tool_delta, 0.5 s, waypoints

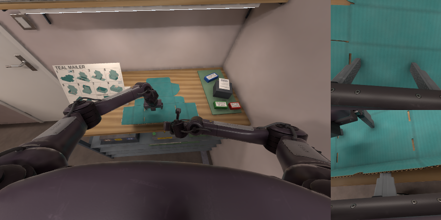R 25 675 315, -22 83 51, 98 21 7, 0. L -83 716 465, -2 96 27, 100 0 7, 100. Base. Head 3 58. Camera 733, 0 85 53, 100 0 0

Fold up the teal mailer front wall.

R554520536500472500500 L493498510500498501501 B500500499
